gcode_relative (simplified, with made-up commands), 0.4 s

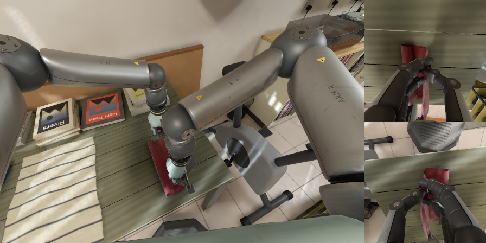R 342 -33 106, 0 1 -100, -30 95 1, 0, tips 0 -7 143, 23 -5 143, 0 9 149, -23 -3 144. L 552 36 104, 1 2 -100, 30 -95 -2, 0, tips 0 5 143, 23 7 143, 0 -10 149, -23 2 144. Base. Camera 146 -22 663, 63 -6 -77, -10 -99 -1

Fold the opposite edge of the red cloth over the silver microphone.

T1 G91 G1 X-19.8 Y63.4 Z1.0 A2.6 B1.0 C0.0 S0.0
T2 G91 G1 X-19.2 Y61.4 Z1.8 A2.9 B0.8 C0.0 S0.0
